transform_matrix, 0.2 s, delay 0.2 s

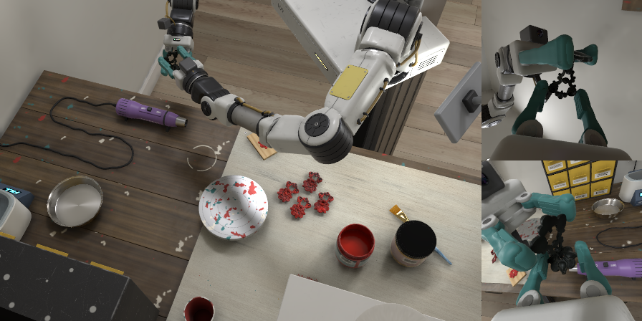R 460 -141 200, 53 76 -37, 82 -57 0, 40. L 458 -138 257, 20 -98 -2, 98 19 3, 41. Camera 635 724 1256, -17 -45 -88, -89 45 -6
right matrix: 0.212 0.818 0.534 0.460 0.303 -0.575 0.760 -0.141 0.929 0.001 -0.369 0.200; gripper: 0.040
left matrix: 0.023 0.980 0.196 0.458 0.028 0.195 -0.980 -0.138 -0.999 0.028 -0.023 0.257; gripper: 0.041

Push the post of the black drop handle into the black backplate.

right matrix: 0.212 0.818 0.534 0.460 0.303 -0.575 0.760 -0.141 0.929 0.001 -0.370 0.200; gripper: 0.030
left matrix: 0.023 0.980 0.196 0.458 0.029 0.195 -0.980 -0.138 -0.999 0.028 -0.024 0.254; gripper: 0.035
